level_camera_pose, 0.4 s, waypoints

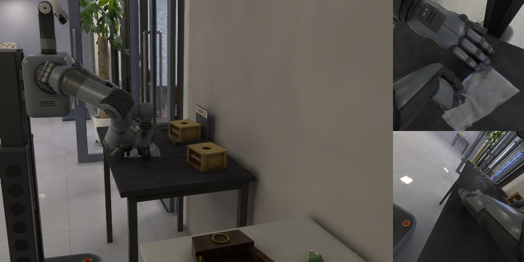R -343 654 1707, -2 100 4, -23 -5 97, 29, tips 58 103 74, 33 143 96, 6 153 100, -22 144 97. L -250 610 1822, 4 79 62, 6 -62 78, 12, tips 17 -32 124, 25 -60 124, 6 -62 125, -14 -61 121. Base. Camera 1460, 1 26 96, 100 -2 0
R414664677498600504477495597029t500500500i500500500m500500500r500500500 L437653705504579562506438578012t500500500i500500500m500500500r500500500 B500500500

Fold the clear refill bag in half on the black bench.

R416664677491600501471497596027i500500501m500497504 L440647699505579562507438578018t500502500i500497500m500499500r500498500
